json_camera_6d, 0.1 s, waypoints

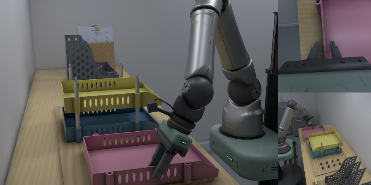R 40 196 901, -46 88 11, -24 -25 94, 34. Camera 468, -1 -97 -25
{"arm": {"position": [0.040, 0.196, 0.901], "rotation": [-0.855, -0.404, -0.325, -0.241, -0.245, 0.939], "gripper": 0.034}}

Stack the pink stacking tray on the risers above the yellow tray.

{"arm": {"position": [0.031, 0.214, 0.904], "rotation": [-0.854, -0.401, -0.333, -0.250, -0.244, 0.937], "gripper": 0.034}}
